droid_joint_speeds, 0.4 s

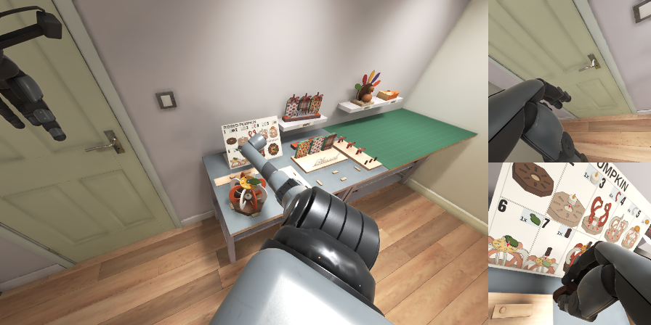R joints 13 43 14 58 12 -56 41, 498 -726 98, 0 -1 -100, 50 -87 1, 15, tips 17 30 123, 25 62 125, 6 62 124, -13 41 58. L joints 113 35 -68 65 -100 90 -125, 588 -79 571, 0 0 -100, -100 0 0, 96, tips 17 13 122, 29 -106 123, 6 -107 125, -18 -107 121. Torso joints 743. Camera 100 -69 726, 44 -62 -65, -81 -59 0

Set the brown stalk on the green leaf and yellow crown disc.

[-0.26, 0.37, 0.25, 0.48, 1.19, -0.20, -1.50, 1.00, 0.000, 0.000, 0.000, 0.000, 0.000, 0.000, 0.000, 0.000, 0.000, 0.000, 0.002, -0.004, 0.00, 0.00, 0.00, 0.00, 0.00, 0.00, 0.00, 0.00, 0.000, 0.000, 0.000, 0.000, 0.000, 0.000, 0.000, 0.000, 0.000, 0.000, 0.000, 0.000, -0.001]
